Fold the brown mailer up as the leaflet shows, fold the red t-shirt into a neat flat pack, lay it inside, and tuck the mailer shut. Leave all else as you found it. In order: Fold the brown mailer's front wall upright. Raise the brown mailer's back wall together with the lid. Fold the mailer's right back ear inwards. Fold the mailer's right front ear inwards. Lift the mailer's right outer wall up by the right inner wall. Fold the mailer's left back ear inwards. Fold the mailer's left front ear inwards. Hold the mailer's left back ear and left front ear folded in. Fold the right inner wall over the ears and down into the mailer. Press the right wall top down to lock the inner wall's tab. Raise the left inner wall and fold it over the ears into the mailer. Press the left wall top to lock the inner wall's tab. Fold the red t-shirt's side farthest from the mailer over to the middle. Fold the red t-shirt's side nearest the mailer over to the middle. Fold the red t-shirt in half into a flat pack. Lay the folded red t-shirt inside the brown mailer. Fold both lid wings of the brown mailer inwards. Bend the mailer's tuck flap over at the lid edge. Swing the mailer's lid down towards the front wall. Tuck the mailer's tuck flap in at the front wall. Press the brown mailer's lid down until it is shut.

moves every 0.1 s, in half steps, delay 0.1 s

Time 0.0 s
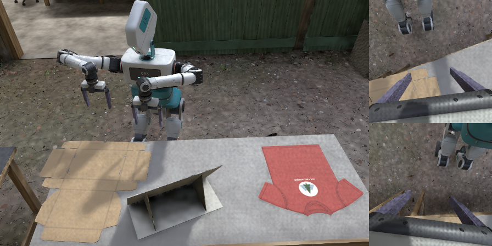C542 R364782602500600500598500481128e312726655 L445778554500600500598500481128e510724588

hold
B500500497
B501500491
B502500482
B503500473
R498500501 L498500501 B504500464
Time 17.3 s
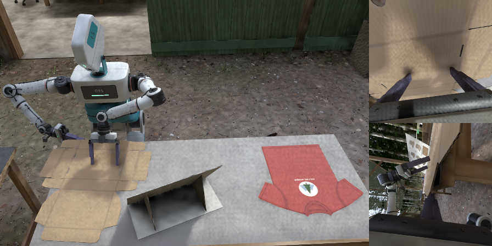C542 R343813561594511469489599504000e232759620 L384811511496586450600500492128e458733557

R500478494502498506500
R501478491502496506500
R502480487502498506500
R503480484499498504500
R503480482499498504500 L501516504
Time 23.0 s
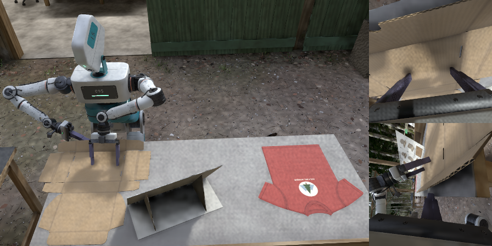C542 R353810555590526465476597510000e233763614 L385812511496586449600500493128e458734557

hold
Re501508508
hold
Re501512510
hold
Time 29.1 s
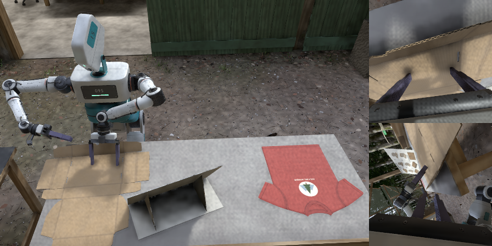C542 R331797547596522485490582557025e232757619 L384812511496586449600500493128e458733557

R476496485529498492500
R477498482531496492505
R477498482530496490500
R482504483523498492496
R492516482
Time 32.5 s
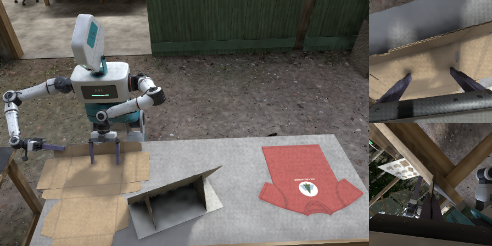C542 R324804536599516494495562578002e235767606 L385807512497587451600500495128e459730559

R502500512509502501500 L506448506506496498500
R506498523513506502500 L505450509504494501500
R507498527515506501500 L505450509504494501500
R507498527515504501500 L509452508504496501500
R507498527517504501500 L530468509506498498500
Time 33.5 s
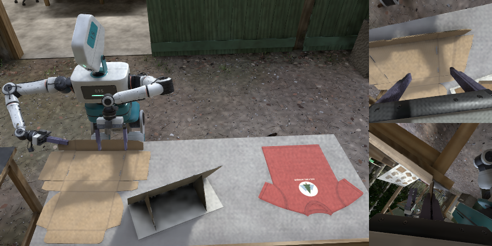C542 R327803547597519488503543590002e233759617 L400788518499592460600500498128e472724568

R507500527516504499500 L565492516508502499500
R506500525519504500500 L563490517506502500500
R503498509523502499500 L565490516506502498500
R501498497529498499500 L565490516508502497500
R499500490533498497500 L564492514508502499500e537510540
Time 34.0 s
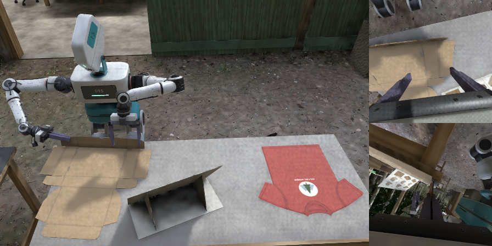C542 R328802553597520486508528596002e232755622 L418786523498594466600500496128e486728579

R498500488533500497500 L564492514508500499500
R500500487533500497500 L565490516508500497500
R499502485535500497500 L563490517508502499500
R499502485535500497500 L564490514506502500500
R500502487533500497500 L564490514506502498500
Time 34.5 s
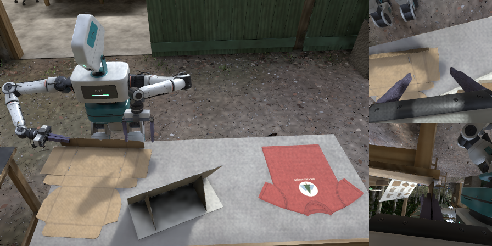C542 R328801549598520494507494600002e233760616 L437783528498597474600501494128e497734592

R500504487533502497500 L565490516508502497500
R501504489533504497500 L560492516508500499500
R501504489534504499500 L535496509
R501504489534504499500 L511498503
R498506488534504499500
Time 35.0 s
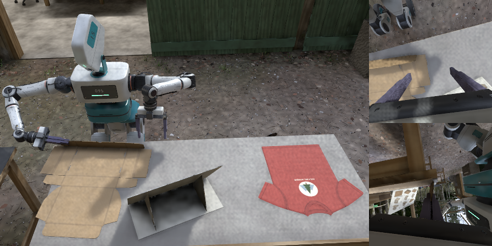C542 R328802546598520498509465593002e234763612 L451781531498598479600501493128e501737598

R498506488534504499500
R499506490534504501500
R499506490532504502500
R499506492532504502500
R501508491534504501500
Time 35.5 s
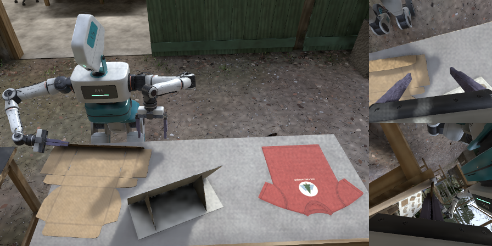C542 R328803543598520500512441580002e234765609 L451781531498598479600500493128e501737598

R501508491534502501500
R499508492532502502500
R499508492533502504500
R499510492533502504500
R500512494530502502504
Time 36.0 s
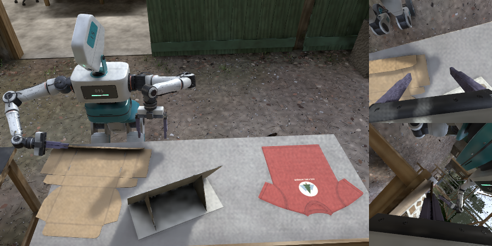C542 R328805541598520504514419557003e236767604 L451781531498598479600500493128e501737598

R500512494526502502504
R499512496520502502500
R499510498513500502504
R499510498509500503500
R499510498506500504504
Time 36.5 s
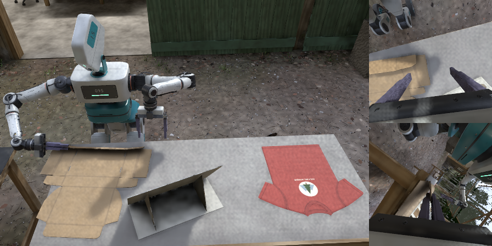C542 R328805540598518506514412546006e237768602 L451781531498598479600500493128e501737598

hold
hold
hold
hold
L499500496
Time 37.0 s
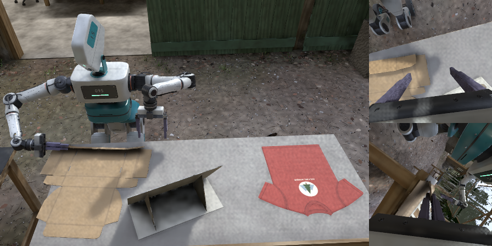C542 R328805540598519506514413546006e237768603 L451781531498598479600500493128e501737598

hold
L499502498
hold
hold
R500506500492500503500
R499504504478500503500
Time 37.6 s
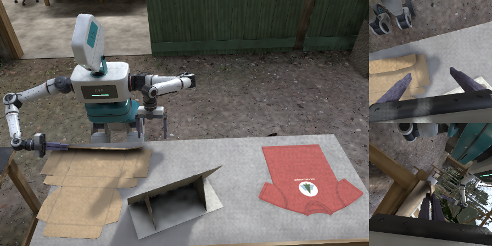C542 R328805540598519506514412546006e237768602 L451781531498598479600500493128e500737598

R500500506472500503500
R501496508471498501504
R499494511470496499504
R499494511470498499500
R501494508468498500504
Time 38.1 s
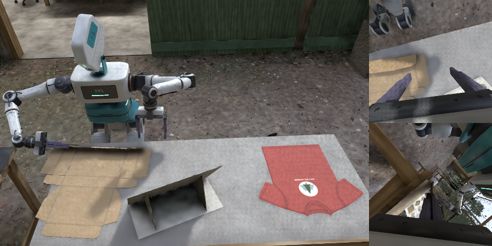C542 R328804542598521502514430570002e235766607 L451781531498598479600500493128e500737598

R501492508468496498500
R501494508470496498500
R501494510470496499500
R499496511468496500500
R499496511468496500500
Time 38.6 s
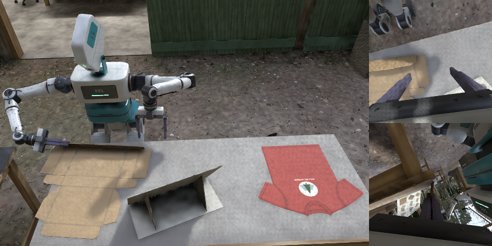C542 R328802545598521499511454588002e234764611 L451781531498598479600500493128e500737598

R501496510470496499500
R501498510470496499500
R499498511468498500500
R500498513469498502500
R500500513469498502500
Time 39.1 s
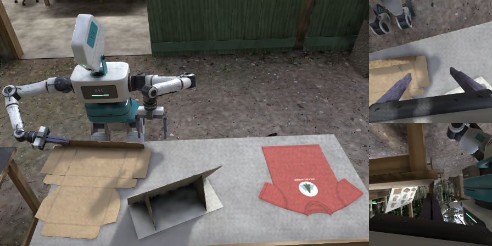C542 R328802547598520496508480598002e233761614 L451781531498598479600500493128e500737598

R502500512471498501500
R502502512473500501500
R501502510475500502528
R500502506485498501500
hold
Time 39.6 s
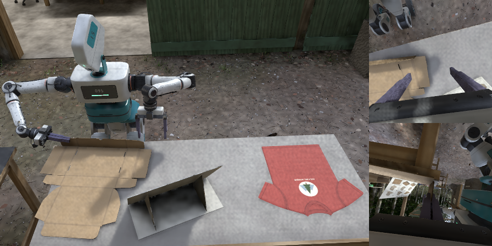C542 R328802551597521490508510599002e232757619 L451781531498598479600500493128e500737598

R500500500500500500500
R500500500
hold
hold
hold
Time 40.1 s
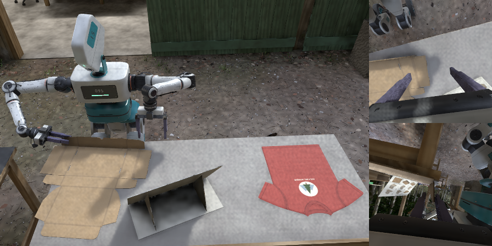C542 R328802551597521490508511599030e232757619 L451781531498598479600500493128e500737598

R501476504 L501510491502502499500
R503452508500502500500 L504520482504502499500
R503444509 L506524479504500499500e494496489
R503450508498502501500 L504522482504500501500
R494470489490496501500 L504520482504500501500
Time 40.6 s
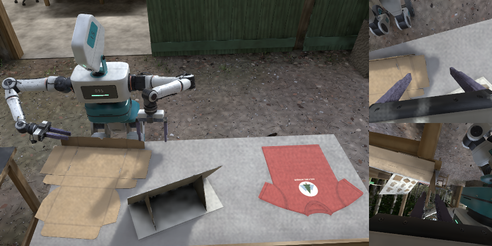C542 R329794552597521489509510599030e232753623 L452785528499598481600500493128e499737596

R485494469479488501500 L504522480504500499500
R482504460475484502500 L504524480504500499500
R482506460473486503500 L504524482504500499500
R482504460473486503500 L506522481504502499500
R480506460473486503503e506524456 L504522480504502501500
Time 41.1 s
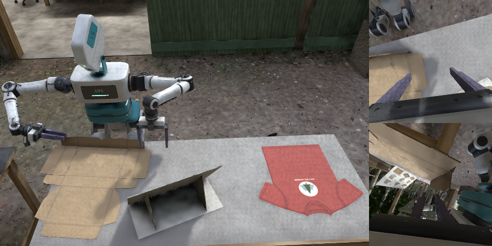C542 R325790545598521495499529596030e233759616 L453791523499599486600500492128e498737592

R480506460473486503500 L504522480504500501500
R480506460476486504500 L504522482504500499500
R480506460476486504500 L506522481504500499500
R482504460473486503500 L504522480504500499500
R482506460473486503500 L504522480504500501500
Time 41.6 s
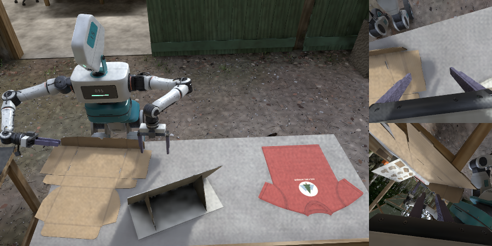C542 R319792533597524504483553583033e237767601 L454797517499600491600500492128e494738585

R480506460474488504500 L504522482504500501500
R480506460476488504500 L506522481504500499500
R480506460475486502500 L506522481504502499500
R482506460473486503500 L504524480
R482508458474488504503 L504522480504500499500
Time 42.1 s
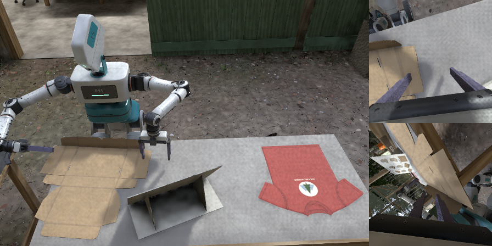C542 R314794523596528510473569567033e242770590 L456803512499600495600500491128e492740581

R485516454473492507500 L504522480504500499500
R487524449469498508504 L504520482504500501500
R489526449467500509500 L503518489
R490524446468500511500 L501514496
R490524446470502510500 L501514497
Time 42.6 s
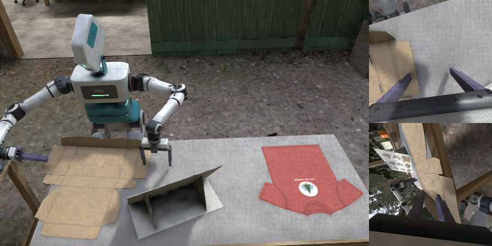C542 R310799508593537507463584540037e250772578 L457809507499600499600500491128e488742576

R489526447469502508500 L501514497502500499500
R489526447467500509500 L499512496e494498494
R489524447467500509503 L499512496e494494494
R489522447469502508500 L501512497e496498495
R491524448472502510500 L501512497e499506496
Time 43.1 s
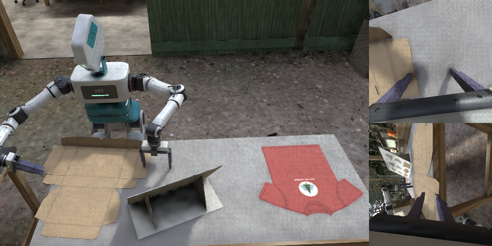C542 R307806493589545494456589514037e256773571 L457813506500600499600500491128e487742575

R497524467483502506500
R504524488494502502500
R508524497
R511522501
R518512498500498500500
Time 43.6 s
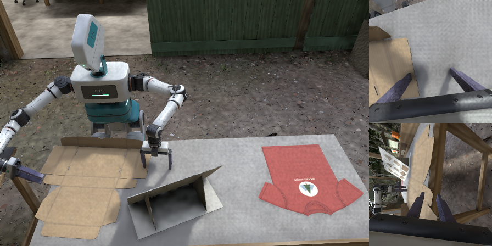C542 R307812488588547488454588504040e258775570 L457813506499600500600501490128e487742575

R524504496502496499500
R527500497503496501500
R527498497503496501495
R524490496502496499500
R520482497504494499493
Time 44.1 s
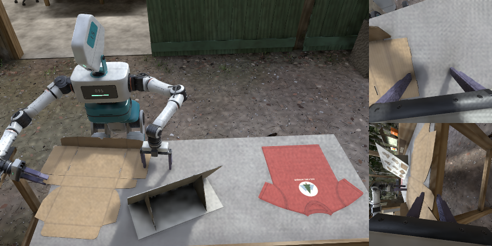C542 R313813487588547491453588504040e261776567 L457813506499600500600501490128e487742575

R518480498504494501495
R518480498504494501493
R518486498502496499495
R520494497502496499494
R520496497
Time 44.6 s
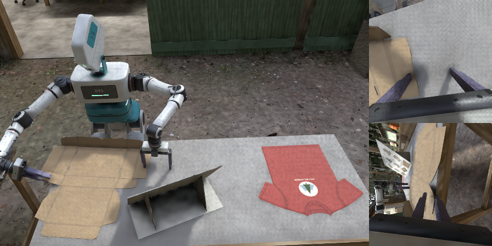C542 R318808487588547497453588504025e265773563 L457813506499600500600501490128e487742575

R518496498502498499496
R518498498502498499500
R518498496
R509498497500498500500
hold
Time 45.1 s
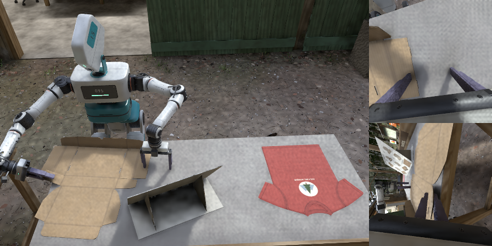C542 R324807486588547500453588505016e268773561 L457813506499600500600501490128e487742575

hold
hold
R500502500500500500493
R498504501
R498506501
R496506499
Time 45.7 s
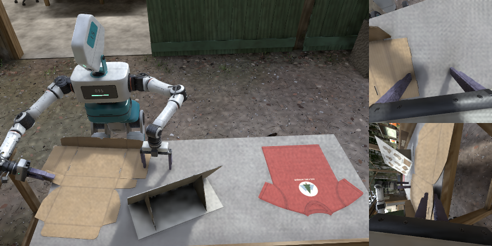C542 R324808486588547500453588504016e269773561 L457813506499600500600501490128e487742575

hold
R500502500500500500497
hold
R502500499500500500497
R502498499494500500500
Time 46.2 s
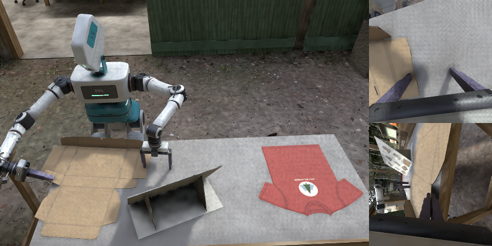C542 R323808486588547500453588504003e269773561 L457813506499600500600501490128e487742575

R503496501487500500500
R501494504478500499504 L500506500
R501492504470500499500
R502490506468500500500
R502490506468500500500e460504539 L500506500501500497500
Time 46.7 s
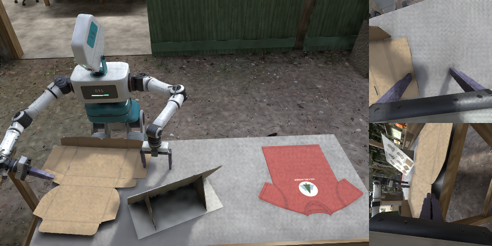C542 R323807487588546492453588488002e260775568 L457813506499600499600501490128e487742575

R502490506466500499500
R502492506466500499500
R502492506466500501500
R502492506466498499500
R501492504465498497500
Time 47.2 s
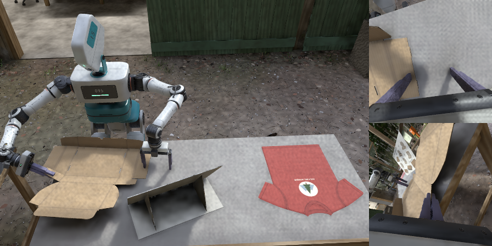C542 R323805489588543481453581465002e253777576 L457813506499600500599501490128e487742575

R499494504467496496500
R500494506467496496500
R500498506465496495500
R500496506466494494500
R499496504469494496500
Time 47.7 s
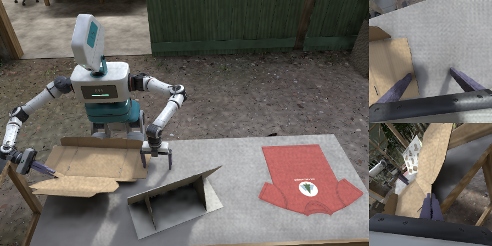C542 R323803491591532472458566438002e249782584 L457813506499600500600501490128e487742575

R499496504467494496500
R500498506467494496500
R500498506467492496500
R500496506467492496500
R499498504467490496500
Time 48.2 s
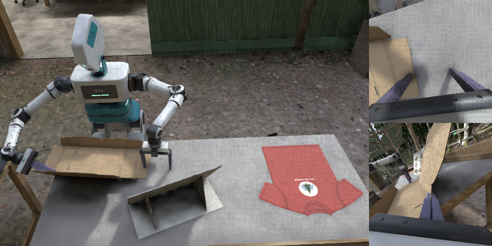C542 R323803493593521472465546419002e250787587 L457813506499600500600501490128e487742575

R499498504469488496500
R501500504469486496500
R501498504467486496500
R501498504468486498500
R501498504468486498500
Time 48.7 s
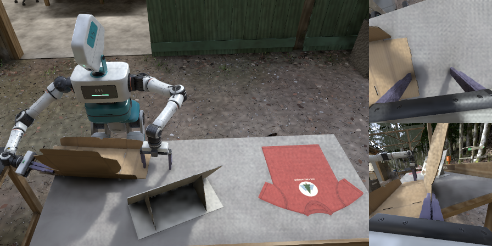C542 R323802495597512479477522405002e255791583 L457813506499600500600501490128e487742575

R501500504468486500500
R502498506468486500500
R502498506469486502500
R502498506469488502500
R502500506469490502500
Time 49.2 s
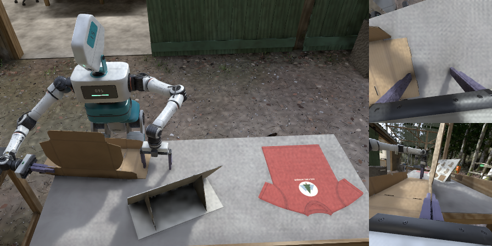C542 R323802496599509489489497401002e259792579 L457813506499600500600501490128e487742575

R503500508469492502500
R503500508470492504500
R503500508470492504500
R503500508470492504500
R503500508470492506500
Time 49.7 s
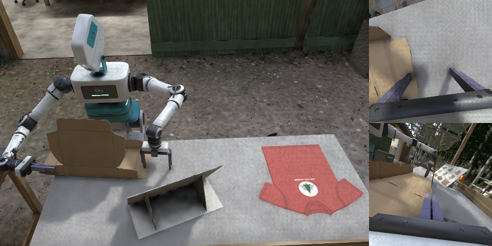C542 R323802498599511494498469405002e260792577 L457813506499600500600501490128e487742575

R503500508468494504500
R503502509466496505500
R503504509466496505500
R503504509466496505500
R503504509464498506500
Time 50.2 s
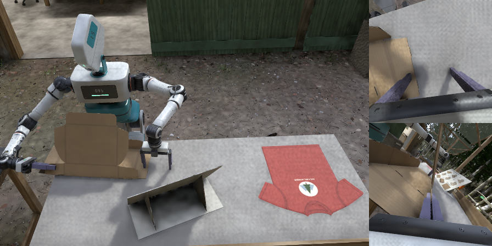C542 R324803501599515495505439421002e259793580 L457813506499600500600501490128e487742575

R503506508464498506500
R503506508466496505500e490502514
R503504508466498507500
R503504508466498507500
R503506503470500506504
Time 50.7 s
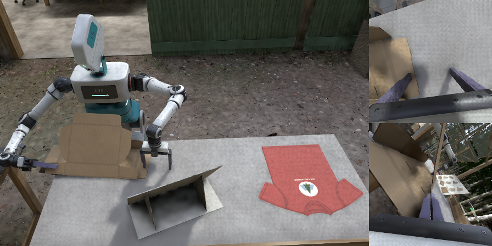C542 R324804503598517493509420440003e256794583 L456813506499600500600501490128e487742575

R504504501479500505504
hold
R505500496492502503504
hold
hold
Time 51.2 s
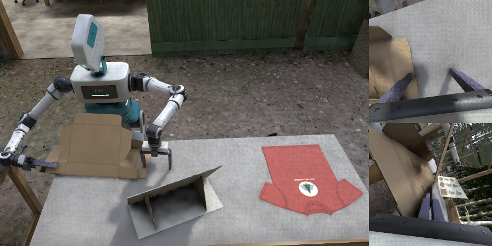C542 R324804504598518493512414450006e256794584 L456813506499600500599501490128e487742575

hold
hold
hold
hold
R504502499486502503500
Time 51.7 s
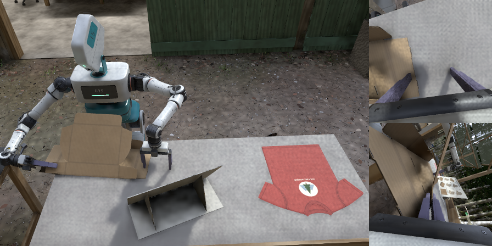C542 R324804504598518493512414450006e256794584 L456813506499600500600501490128e487742575

R504504501476502504500
R505506503474502504504
R505506503476504504500
R506504498480504503504
hold
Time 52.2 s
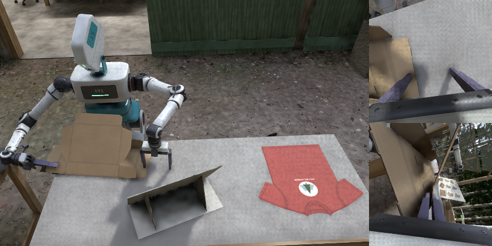C542 R324805505598519491514409462008e255796586 L456813506498600500599502490128e487742575

R504502494490504501504
R505500496
R505500496
hold
hold
